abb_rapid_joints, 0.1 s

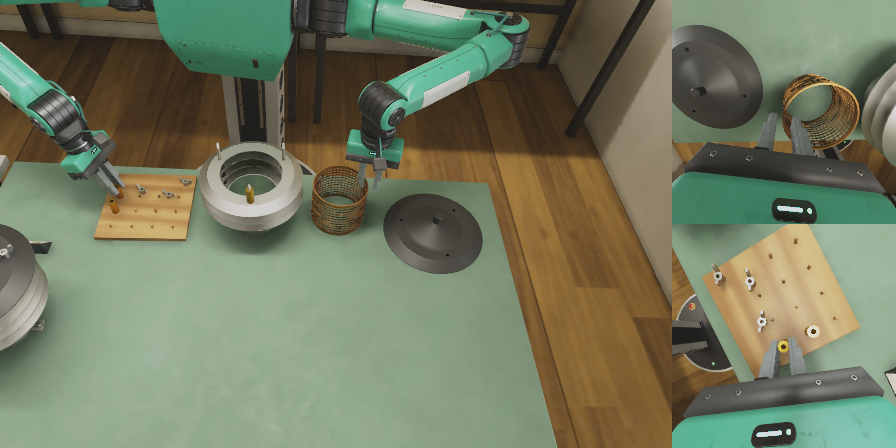R joints 109 55 -126 122 -83 46 -20, 485 -188 46, 6 38 -92, 99 -17 0, 14. L joints 112 77 -110 124 -85 89 -139, 449 387 138, 0 0 -100, -9 -100 0, 22. Torso joints 556. Camera 1215 336 945, -62 -1 -79, -11 99 8
T_ROB_R: MoveAbsJ [108.9,54.6,-125.9,122.5,-83.3,45.8,-20.0], vmax, fine, tool0;
T_ROB_R: g_MoveTo 14.0;
T_ROB_L: MoveAbsJ [112.3,77.1,-109.5,123.6,-85.0,89.3,-139.4], vmax, fine, tool0;
T_ROB_L: g_MoveTo 21.6;
Set_torso [555.9];

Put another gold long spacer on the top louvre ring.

T_ROB_R: MoveAbsJ [109.5,54.8,-125.5,122.7,-82.7,46.4,-20.1], vmax, fine, tool0;
T_ROB_R: g_MoveTo 0.0;
